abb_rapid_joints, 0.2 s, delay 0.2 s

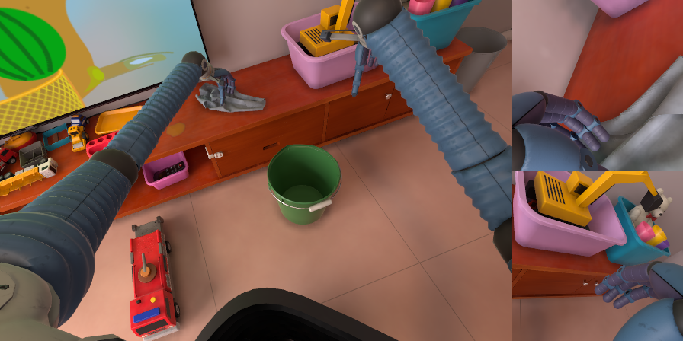R joints 70 3 -49 85 15 -94 48, 867 122 656, 0 0 -100, 100 0 0, 116, tips 15 -27 139, 23 111 142, 6 111 142, -11 111 137. L joints 53 40 -21 56 50 -52 -10, 917 642 412, 0 0 -100, -100 1 0, 60, tips 15 -4 143, 23 -79 142, 6 -79 142, -10 -80 137. Torso joints 145. Camera 185 43 1160, 48 34 -81, 44 -89 -12
T_ROB_R: MoveAbsJ [69.5,3.2,-48.9,85.1,14.6,-93.8,48.3], vmax, fine, tool0;
T_ROB_R: g_MoveTo 116.2;
T_ROB_R: Set_thumb [15.0,-27.0,138.7];
T_ROB_R: Set_index [23.0,110.7,142.2];
T_ROB_R: Set_middle [6.1,110.9,142.1];
T_ROB_R: Set_ring [-10.6,111.5,137.5];
T_ROB_L: MoveAbsJ [53.4,40.0,-21.4,56.4,49.9,-52.4,-9.5], vmax, fine, tool0;
T_ROB_L: g_MoveTo 60.3;
T_ROB_L: Set_thumb [15.3,-3.6,143.3];
T_ROB_L: Set_index [23.0,-79.0,142.0];
T_ROB_L: Set_middle [5.8,-78.8,141.9];
T_ROB_L: Set_ring [-10.4,-79.8,137.4];
Set_torso [145.2];

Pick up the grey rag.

T_ROB_L: MoveAbsJ [53.3,39.4,-21.4,55.1,50.0,-51.3,-10.3], vmax, fine, tool0;
T_ROB_L: g_MoveTo 60.2;
T_ROB_L: Set_thumb [15.3,-3.3,143.2];
T_ROB_L: Set_index [22.9,-79.3,142.0];
T_ROB_L: Set_middle [5.8,-78.9,141.9];
T_ROB_L: Set_ring [-10.4,-79.6,137.4];
